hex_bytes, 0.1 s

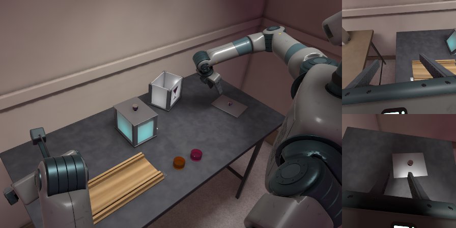R 301 781 1193, 45 81 37, 63 1 -77, 55. L -288 563 417, -51 69 52, 68 -4 73, 128. Camera 908, 5 63 77, 100 -8 0

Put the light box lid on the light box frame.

8318778E17ED7E3822918800800800800800800000
